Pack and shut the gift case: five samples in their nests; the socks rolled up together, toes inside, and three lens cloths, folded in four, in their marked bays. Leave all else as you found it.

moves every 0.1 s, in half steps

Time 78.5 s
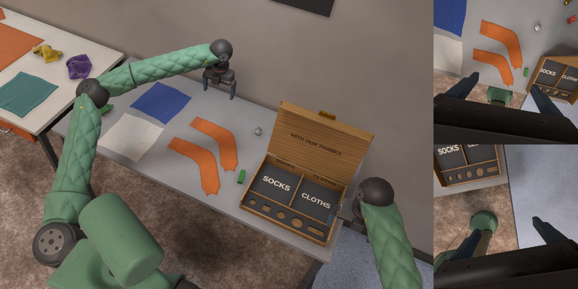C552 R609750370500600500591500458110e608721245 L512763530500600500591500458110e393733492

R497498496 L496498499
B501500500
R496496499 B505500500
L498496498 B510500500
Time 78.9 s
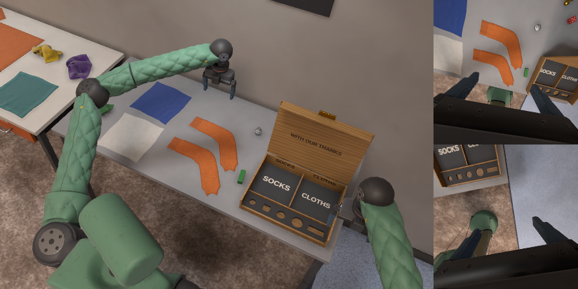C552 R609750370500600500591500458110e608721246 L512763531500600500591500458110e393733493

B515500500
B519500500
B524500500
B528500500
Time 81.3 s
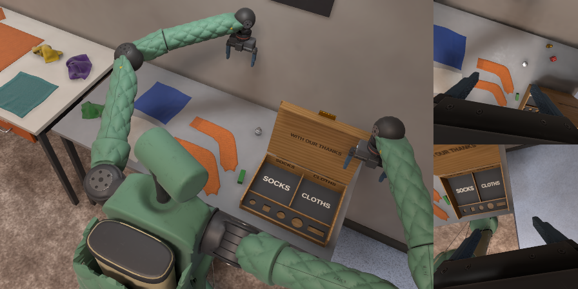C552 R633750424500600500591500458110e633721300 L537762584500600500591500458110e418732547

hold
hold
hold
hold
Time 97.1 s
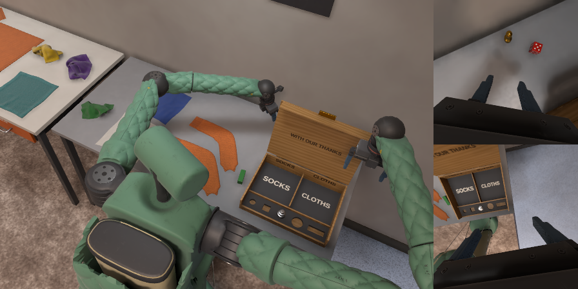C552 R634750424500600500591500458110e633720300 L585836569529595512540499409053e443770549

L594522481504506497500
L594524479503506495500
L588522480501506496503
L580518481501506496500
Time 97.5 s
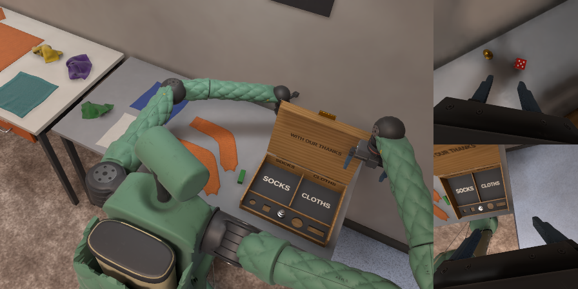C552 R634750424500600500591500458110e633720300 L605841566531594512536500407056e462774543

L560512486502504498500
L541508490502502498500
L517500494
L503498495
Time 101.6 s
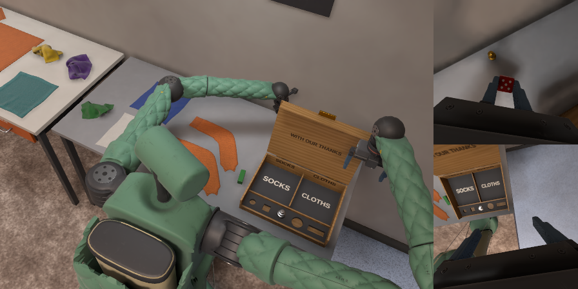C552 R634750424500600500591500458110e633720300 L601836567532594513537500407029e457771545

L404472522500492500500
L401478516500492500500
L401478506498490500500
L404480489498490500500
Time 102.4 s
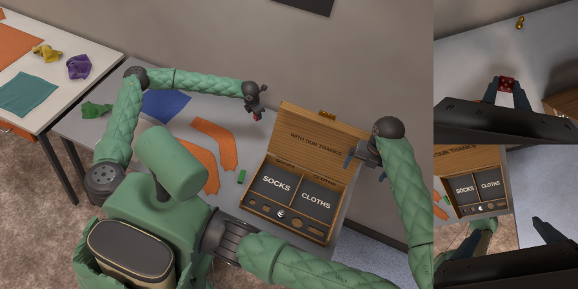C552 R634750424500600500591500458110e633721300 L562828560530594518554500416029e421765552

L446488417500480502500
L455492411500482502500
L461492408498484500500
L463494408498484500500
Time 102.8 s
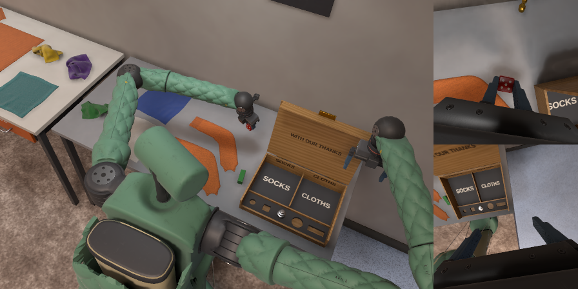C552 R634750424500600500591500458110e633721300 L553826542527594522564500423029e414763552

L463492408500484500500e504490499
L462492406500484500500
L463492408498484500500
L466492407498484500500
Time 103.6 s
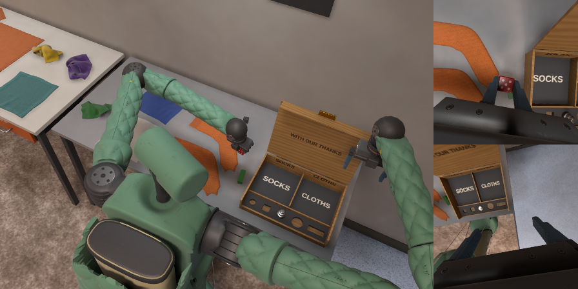C552 R634750424500600500591500458110e633721300 L542824503521594528581500441029e421760552

L502496402500488500500
L513498403498490500500
L521498406498492500500
L530500408500494500500
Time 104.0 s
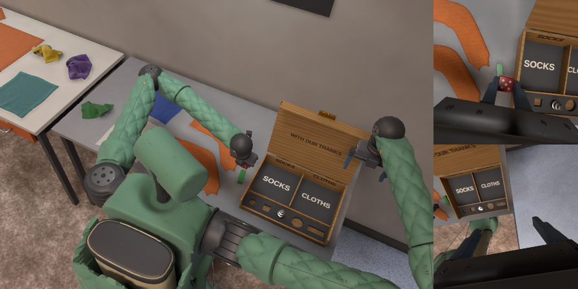C552 R634750424500600500591500458110e633720300 L545825483518594529585500447029e438761550

L539502410500494500500e609502475
L546504415500492500500
L548506417500492500500
L548512417500492500500
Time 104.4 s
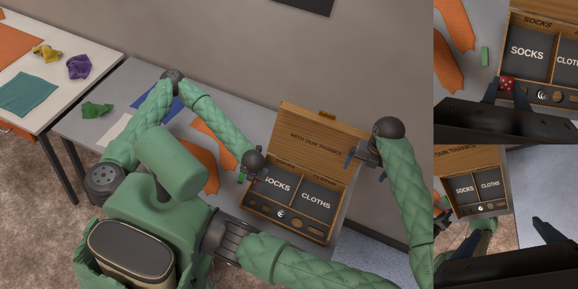C552 R634751424500600500591500458110e633720300 L555826466516594530587500451029e460761544

L549518420500492498500
L548532427
L546548437
L536560458
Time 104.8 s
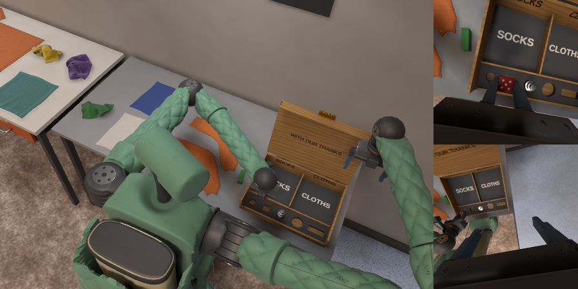C552 R634750424500600500591500458110e633720301 L566835452516594531589500454029e480766535

L526566476
L514554491
L509538494
L504516497
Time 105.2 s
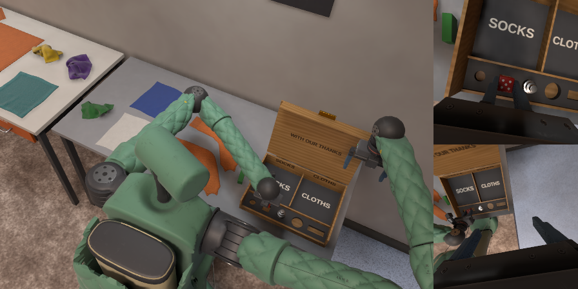C552 R634750424500600500591500458110e633719301 L569846450516594530589500454029e485773532

hold
L498496498
hold
hold
L496502499
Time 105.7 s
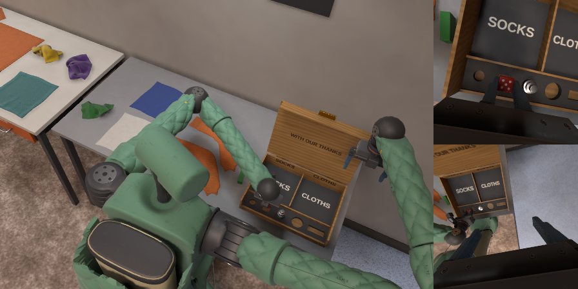C552 R634750424500600500591500458110e633720300 L569846450516594530589500454029e485773532

L496506499
L498512498
L498516500
L498522498
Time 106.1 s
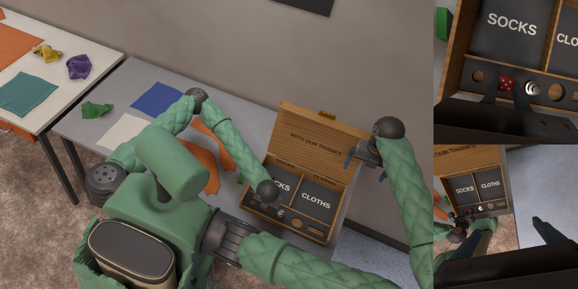C552 R634750424500600500591500458110e633720300 L569849450516594531589500454029e485775531

L498524498
L498524498
L498520498
L498518498
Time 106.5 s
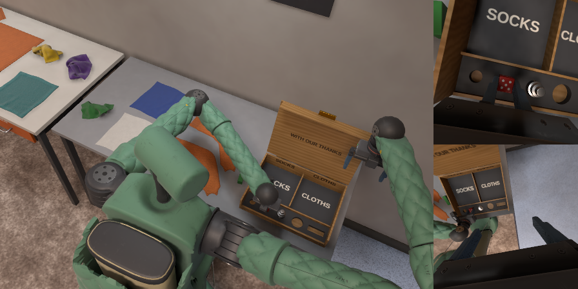C552 R633750424500600500591500458110e633720301 L569853449517594531589500454030e486777531

L498520500
hold
hold
hold
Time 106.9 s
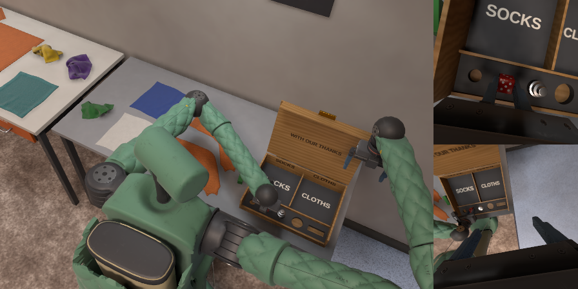C552 R634751424500600500591500458110e633720301 L569854449516594531589500454029e486778531

hold
L499504504
L498500502
L498496500498500500500
L496494501496500501500
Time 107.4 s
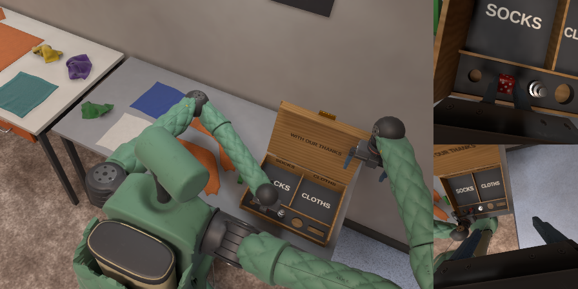C552 R634751424500600500591500458110e633720301 L569854449516594530589500454029e486778531

L496494501491500504500
L498496500487500507500
L498498500485500507500
L498498500485500507500
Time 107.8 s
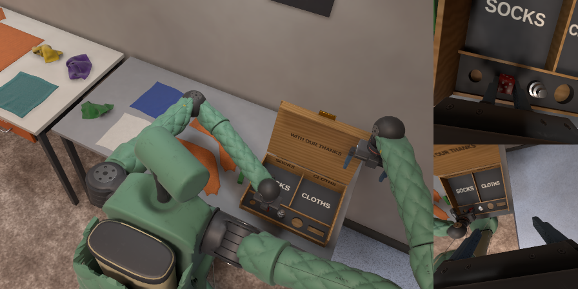C552 R634750424500600500591500458110e633720301 L569854449512597521589499454029e483780533

L498500500485500507500
L498502500487500507500
L498502500491500504500
L498504500493500504500
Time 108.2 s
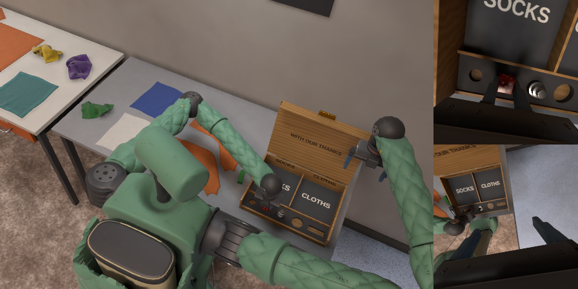C552 R634750424500600500591500458110e633720300 L569854449507599513589500454029e480783534

Le498520498
hold
hold
L498500498
L498494498
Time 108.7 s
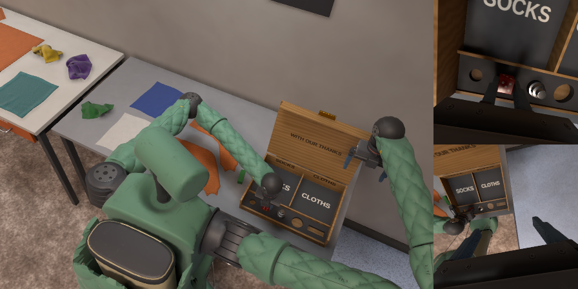C552 R634750424500600500591500458110e633720301 L569854449506599512589500454029e479784534

L497494496496500501500
L495494495495500503500
L495496497495500503500
hold
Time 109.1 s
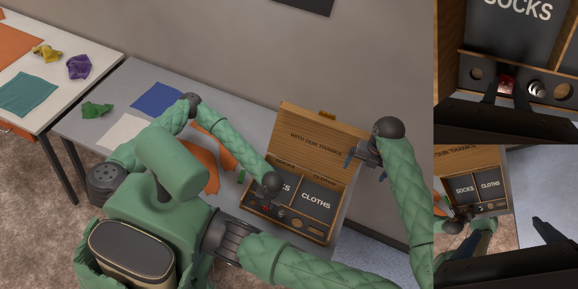C552 R634750424500600500591500458110e633720300 L569853449505600509589500454029e479785534

L498500498
L498504498
L498506498
L498508498
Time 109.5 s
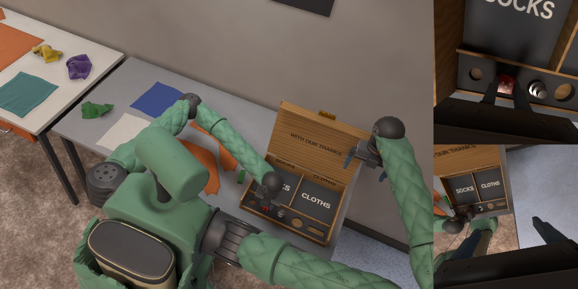C552 R634750424500600500591500458110e633720300 L569854449505600508589500454029e479786534

L498508498
L498506500
L498502500
hold
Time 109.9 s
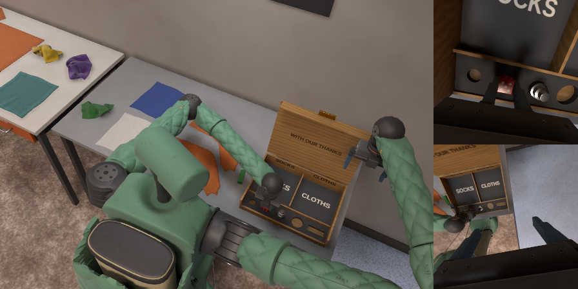C552 R634750424500600500591500458110e633720300 L569856449505600508589500454029e479787534

hold
hold
L498496498500500500513
hold
hold
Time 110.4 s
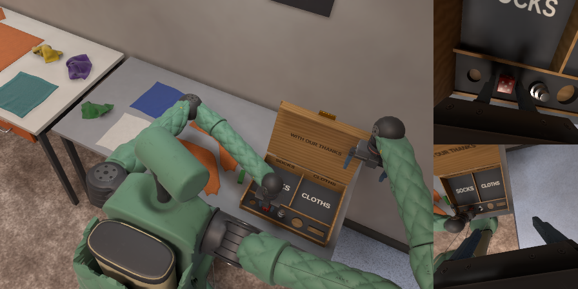C552 R634750424500600500591500458110e633720300 L569856449504600508589500454042e479787534

hold
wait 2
L498482498
L498464498
L498440498
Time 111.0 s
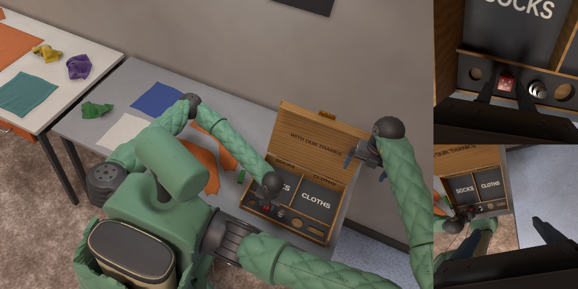C552 R634750424500600500591500458110e633720300 L569854449505600508589500454042e479785534

L496422501
L491410508
L485408517502500500500
L472428541505500497500
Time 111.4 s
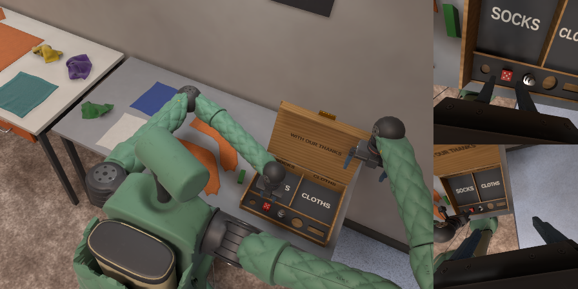C552 R634750424500600500591500458110e633720300 L567836451505600509589500454042e477775536

L458450564509502496500
L447468580511502494500
L444478583509502494500
L446484583509502496500
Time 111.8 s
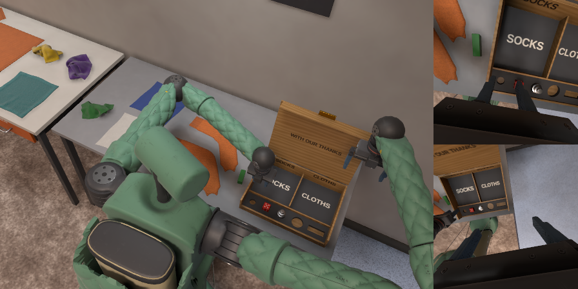C552 R633750424500600500591500458110e633720300 L558829466509598515588499453042e461767544

L448486584511502496500
L453486587511502496500
L457488589511502494500
L465488595511502494500
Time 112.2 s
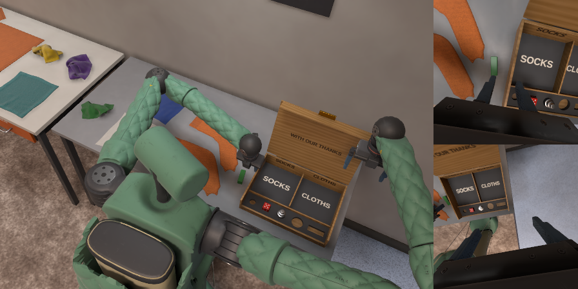C552 R634750424500600500591500458110e633720300 L548826484513597522587500451042e442763549

L473490595511502496500
L483490597509502496500
L491492596505504497500
L498494598505504497500
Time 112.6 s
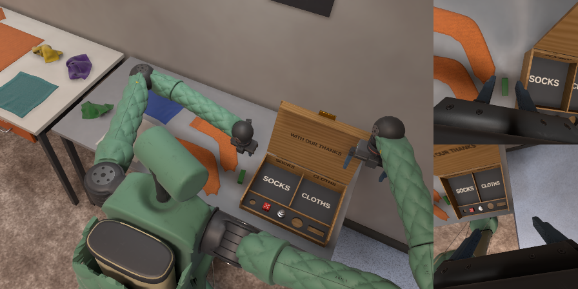C552 R634750424500600500591500458110e633720300 L545825504516595528586500450042e427761551

L504496599505504497500
L512496596505504497500
L517498594505504497500
L522498596505504497500
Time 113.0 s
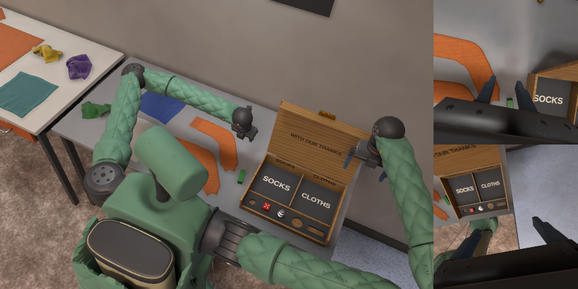C552 R634750424500600500591500458110e633720300 L547825525519593530585500447042e419761552

L522500596505504495500
L524500595505504495500
L523500591505504497500
L526498595505504497500
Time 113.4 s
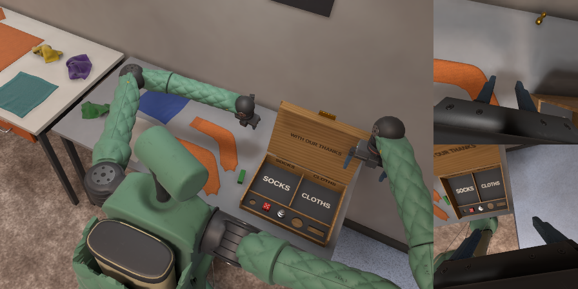C552 R634750424500600500591500458110e633720300 L553825546522592533583500444042e417763552

L527500592505504497500
L531502592505504497500
L538504586505504495500
L550508582505504495500
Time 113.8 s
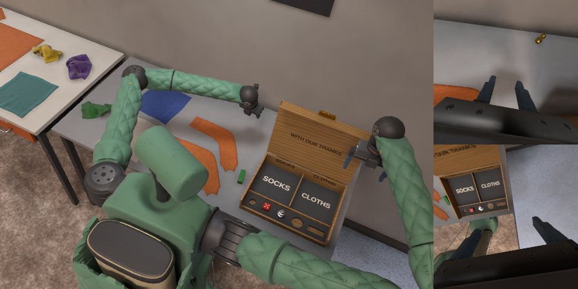C552 R634750424500600500591500458110e633720300 L560826565525590535581500442042e420764552

L559510576505504497500
L572514561
L580518549
L586522529502500498500
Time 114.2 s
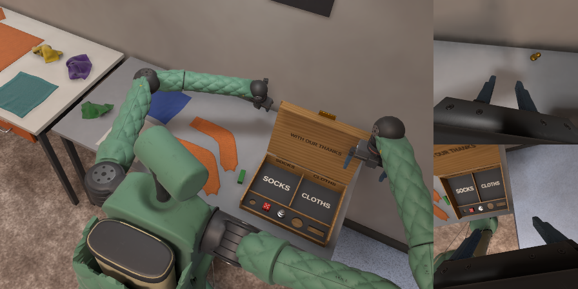C552 R634750424500600500591500458110e633720300 L574830579526590536580500441042e434767551

L589524516502500498503
L591524508
L590524502
L586524499
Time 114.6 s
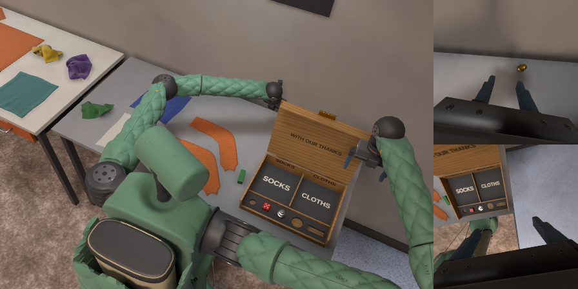C552 R634750424500600500591500458110e633720300 L591835582527589536580500440045e453772546

L577522498
L559514498
L540508498
L520502498
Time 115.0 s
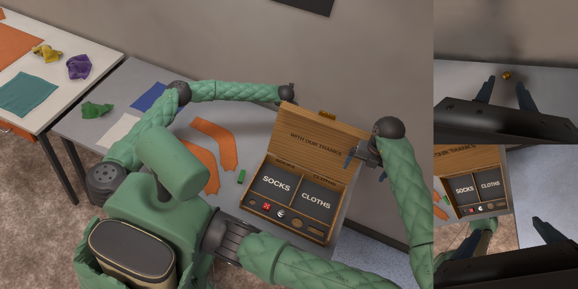C552 R634751424500600500591500458110e633720300 L606840582527589536580500441045e467775541

hold
hold
hold
L500506500
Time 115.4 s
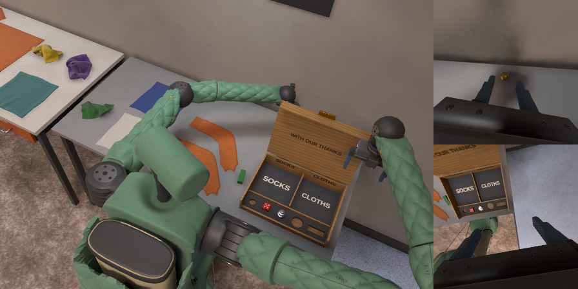C552 R634750424500600500591500458110e633720300 L608840582527589536580500441045e468775540

L503516504500500500497
L506530507
L508536511
L508542511
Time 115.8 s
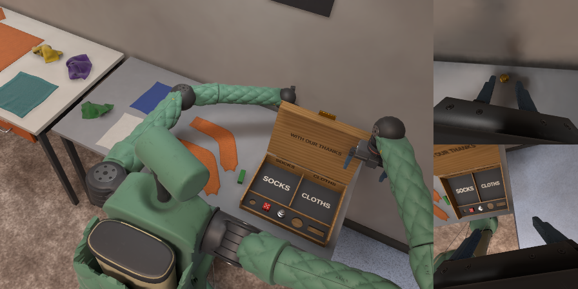C552 R634750424500600500591500458110e633720300 L609846584527589536580500440042e471778539

L508538511
L506532507
L503518505502500500497
L500506502
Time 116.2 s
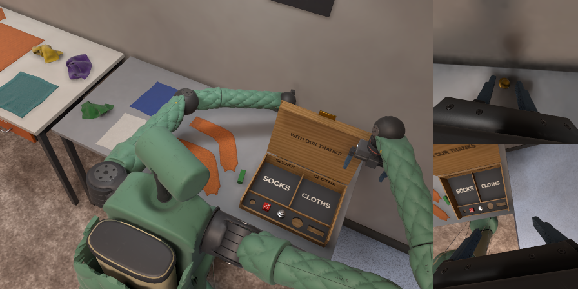C552 R634750424500600500591500458110e633720300 L611854586527589537580500441042e474782537

hold
hold
hold
hold
L498496498500500500494
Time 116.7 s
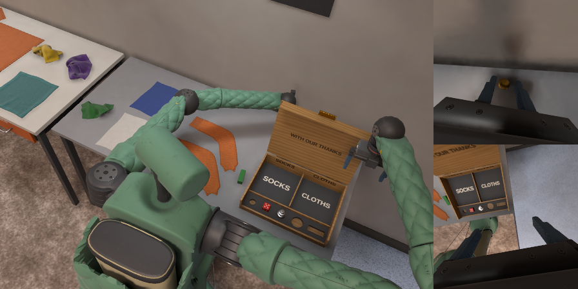C552 R634750424500600500591500458110e633720300 L611854586527589537580500441039e474782537

hold
L496496499500500500494
hold
L498496498500500498494
